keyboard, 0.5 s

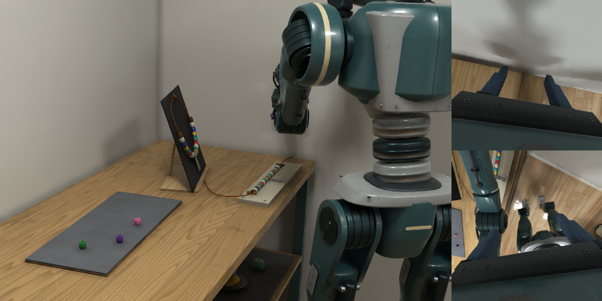R 299 240 1621, 0 100 0, 97 0 24, 110. L 238 470 1968, 18 85 50, 94 0 -35, 69. Base. Camera 601, 1 28 96, 100 -4 0

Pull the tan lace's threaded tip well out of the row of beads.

L> a14 f2 s58 e3 j1
